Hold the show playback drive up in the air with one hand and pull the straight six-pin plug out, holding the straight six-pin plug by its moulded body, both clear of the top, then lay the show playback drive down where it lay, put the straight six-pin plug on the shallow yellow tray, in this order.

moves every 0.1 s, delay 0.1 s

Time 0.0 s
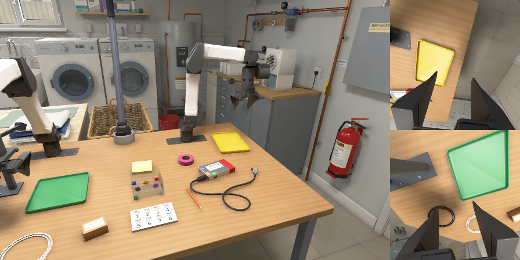C524 R369603394499600502597500526075 L557593529499600501596500527075

hold
L497501493498503500500
L493502483496508501500
L485503468493516501500
L479504453489522501500
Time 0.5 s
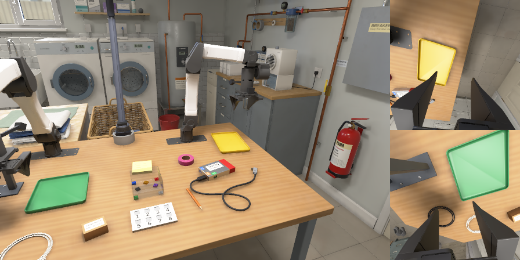C524 R369603394499600502597500526075 L556594524498600496598502518075

L476505445487526501500
L476507443486527501500
L475508443487527502500
L474508441486528502500
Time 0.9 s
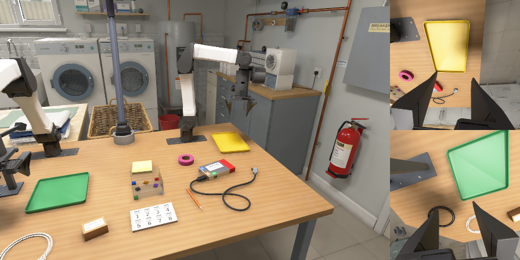C524 R369603394499600502597500526075 L548596502494598480599503484075

L474508441486527501500
L472509442486527501500
L471511442487527502500
L471514443487527503500
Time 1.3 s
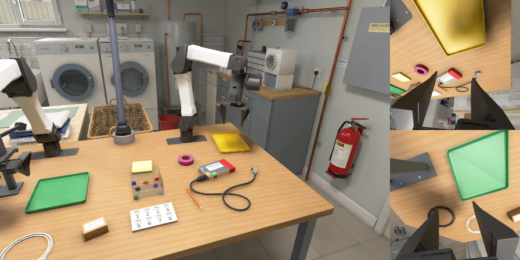C524 R369603394499600502597500526075 L539600480482593468587499450075

L471517444487527503500
L472521444487528503500
L474526446488526503500
L477530451489524503500
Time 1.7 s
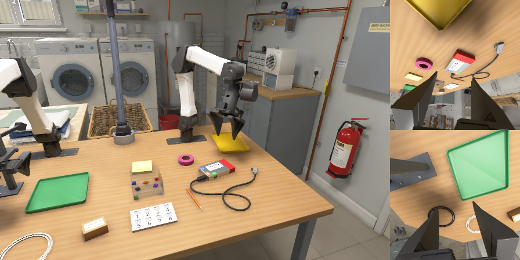C524 R369603394499600502597500526075 L531605461470587461568491427075

L482529464492517502500
L488526478495511502500
L492519490
L495512496
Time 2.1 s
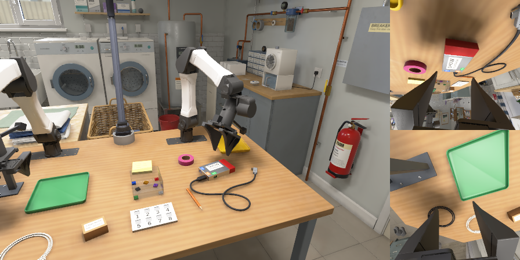C524 R369603394499600502597500526075 L526615449461583460552484416075

hold
hold
L496505499500502501500
L492511495500504502500
L488518492500506503500
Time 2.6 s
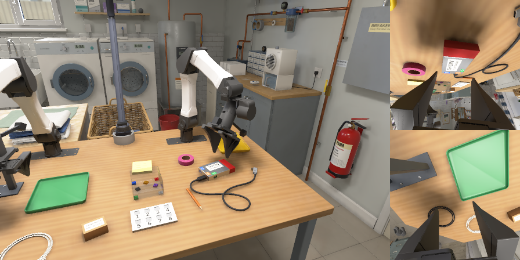C524 R369603394499600502597500526075 L526615449461583460552484416075

L489522493500505503500
L492521496500503503500
L497519500499501503500
L500517501498500504500
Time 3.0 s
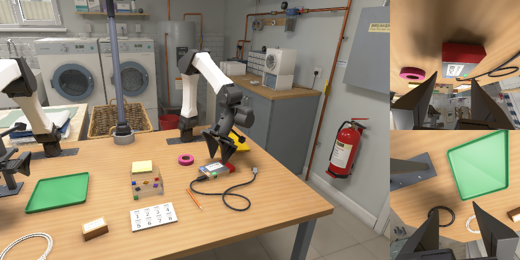C524 R369603394499600502597500526075 L523622447457582462548486413075

L501512500498500505500
L502506498498500504500
L504502493499501502500
L505500487
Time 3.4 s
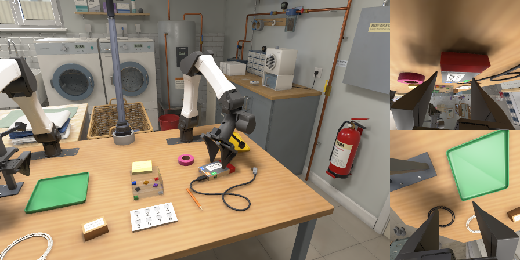C524 R369603394499600502597500526075 L523626447453579461548486414075

L507499486500501500500
L505498489502501501500
L504498490503501501500
L504499491503500501500
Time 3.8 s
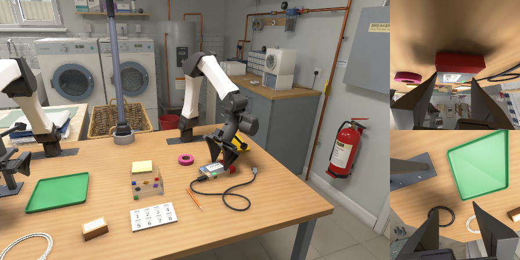C524 R369603394499600502597500526075 L525626444452579463548489413075

L505502493503500500500
L505505495504500500500
L507509497504500497500
L508514498505500495500
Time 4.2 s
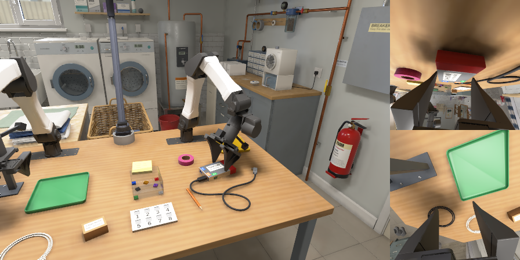C524 R369603394499600502597500526075 L525625444449580468548495413075

L508517501507501493500
L506519504508501491500
L504522507510500491500
L502524511512500492500
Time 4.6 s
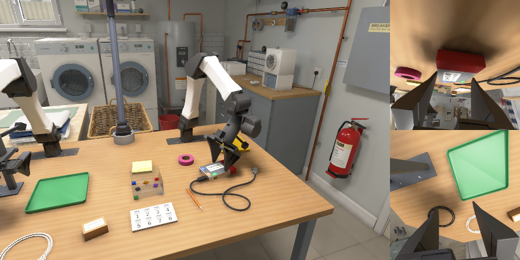C524 R369603394499600502597500526075 L525625444453583471548497412075

L499526514512500493500
L498527516513500494500
hold
hold
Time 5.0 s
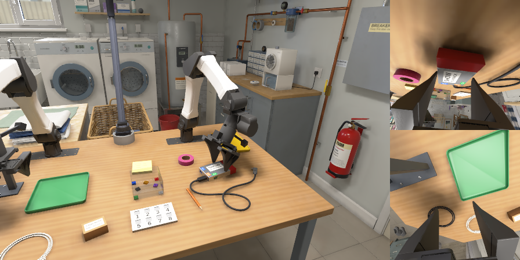C524 R369603394499600502597500526075 L525625444458587474548497412075

L504523506510503499500
L509521498508505498500
L509521497508504496500
L507523500507502493500
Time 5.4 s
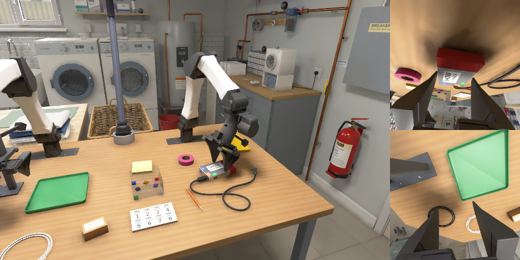C524 R369603394499600502597500526075 L525625443456587478546501411075

L507525503507501496500
L508527506506501501500
L508527507505501502500
hold
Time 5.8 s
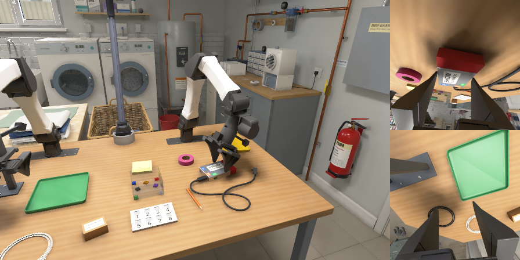C524 R369603394499600502597500526075 L526627444455587481546504411075

L505518506
hold
R501498501500499500500 L505518507505500498490
R508489505498495498500 L505518508506500498490
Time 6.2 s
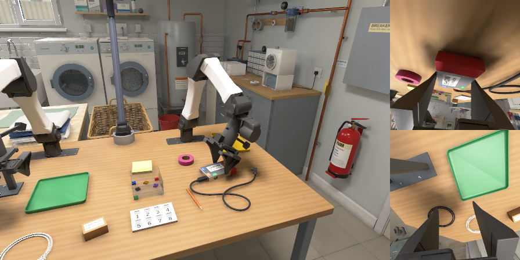C524 R369603394499600502597500526075 L526627444454587480545504411075

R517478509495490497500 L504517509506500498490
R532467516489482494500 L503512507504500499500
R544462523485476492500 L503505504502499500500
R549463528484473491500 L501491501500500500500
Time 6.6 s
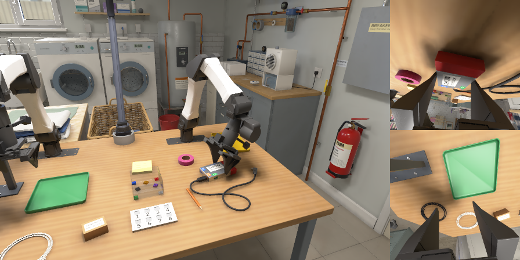C524 R379594398506599492590498544075 L526627444454587480546504411075

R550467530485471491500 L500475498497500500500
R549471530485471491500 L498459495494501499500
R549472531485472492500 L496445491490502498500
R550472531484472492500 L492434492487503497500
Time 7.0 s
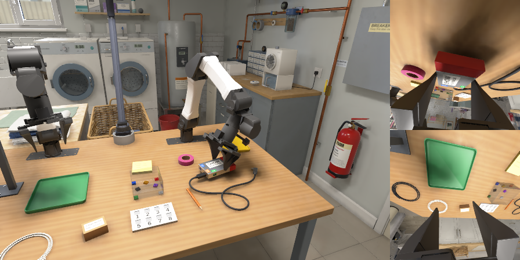C524 R398583409523595478568501574075 L525618444454586480544503410075

R551472529483472492464 L486430496485503496500
R551472528482472491500 L480431499483505496500
R551473527483472491500 L476434502481506496500
R553476527483472492500 L471436504480506496500
